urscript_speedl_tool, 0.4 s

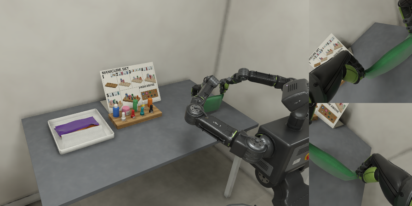R 513 806 1527, -5 100 8, -53 -10 84, 0, tips 14 41 124, 22 49 125, 4 50 125, -13 47 122, -27 49 109. L 331 804 1425, -5 99 11, 38 12 -92, 0, tips 15 -33 124, 17 -48 125, 4 -45 125, -13 -47 122, -28 -49 110. Base. Camera 967, 2 51 86, 100 -5 0

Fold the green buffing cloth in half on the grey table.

speedl(in_tool([-0.002, 0.016, 0.084, -0.22, 0.00, 0.00]), a=5) # right
rq_move(255) # right
set_thumb([0.000, 0.000, 0.000]) # right
set_index([0.000, 0.000, 0.000]) # right
set_middle([0.000, 0.000, 0.000]) # right
set_ring([0.000, 0.000, 0.000]) # right
set_little([0.000, 0.000, 0.000]) # right
speedl(in_tool([-0.001, -0.015, 0.084, 0.22, 0.00, 0.00]), a=5) # left
rq_move(255) # left
set_thumb([0.000, 0.000, 0.000]) # left
set_index([0.000, 0.000, 0.000]) # left
set_middle([0.000, 0.000, 0.000]) # left
set_ring([0.000, 0.000, 0.000]) # left
set_little([0.000, 0.000, 0.000]) # left
set_base([0.000, 0.000, 0.000])
